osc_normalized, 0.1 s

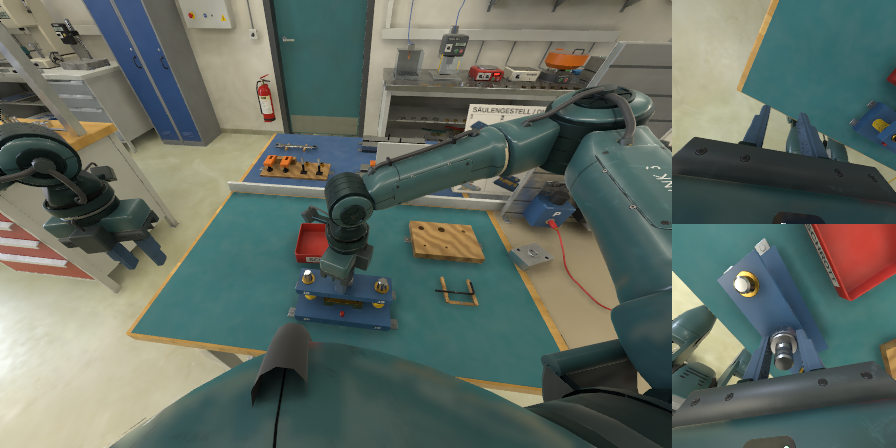R 350 -75 110, 0 -1 -100, 81 -58 0, 35. L 410 289 182, 1 0 -100, 0 -100 0, 38. Base. Head -10 45. Camera 109 -14 518, 70 -12 -71, -17 -99 0

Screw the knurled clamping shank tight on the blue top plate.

[0.000, 0.000, 0.000, 0.000, -0.004, -0.334, 1.00, 0.000, 0.000, 0.000, 0.000, 0.000, 0.000, 0.31, 0.000, 0.000, 0.000, 0.000, 0.000]
